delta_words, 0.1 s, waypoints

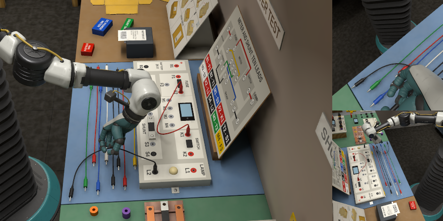R -140 1013 855, -21 69 -69, -57 48 66, 8, tips 18 31 107, 18 64 108, 7 44 75, -10 40 66, -21 39 60. Base. Camera 1131, 2 69 72, 100 -3 0

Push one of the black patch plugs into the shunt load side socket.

R left 23 down 24 near 8 tipaway 5 ccw 11 tipleft 7 open 1t500500500i500500500m500500500r500500500l500500500 B500500500
